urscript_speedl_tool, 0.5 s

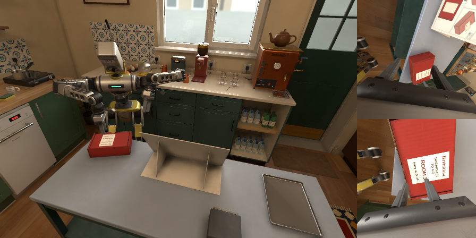R -447 656 871, 4 100 -5, 18 -6 -98, 41. L -195 569 979, -18 87 -45, -11 -47 -87, 80. Base. Camera 800, 1 54 84, 100 -3 0

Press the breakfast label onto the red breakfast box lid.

speedl(in_tool([-0.209, -0.047, -0.107, -0.34, 0.27, -0.37]), a=5) # right
rq_move(69) # right
speedl(in_tool([0.000, 0.000, 0.000, 0.00, 0.00, 0.00]), a=5) # left
rq_move(70) # left
set_base([0.000, 0.000, 0.000])
